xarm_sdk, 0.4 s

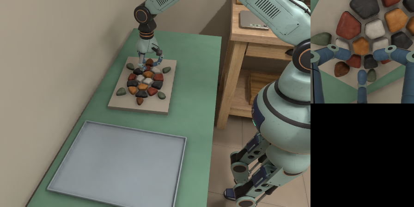R 564 -194 74, 1 1 -100, 98 19 1, 43, tips 0 -30 133, 25 15 132, -26 15 132. Base. Camera 418 768 765, 9 -72 -69, -99 -10 -1
arm.set_servo_cartesian([563.9, -194.0, 73.8, 179.3, -0.5, 101.2])
arm.set_gripper_position(259)
arm.move_thumb(0.0, -30.3, 132.7)
arm.move_index(25.2, 14.6, 132.2)
arm.move_middle(-25.5, 14.6, 132.4)
base.move(0.0, 0.0, 0.0)

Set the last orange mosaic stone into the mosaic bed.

arm.set_servo_cartesian([526.8, -165.3, 122.9, 179.7, -0.5, 107.4])
arm.set_gripper_position(703)
arm.move_thumb(0.0, -69.9, 146.4)
arm.move_index(62.7, 36.4, 146.4)
arm.move_middle(-63.0, 36.4, 146.6)
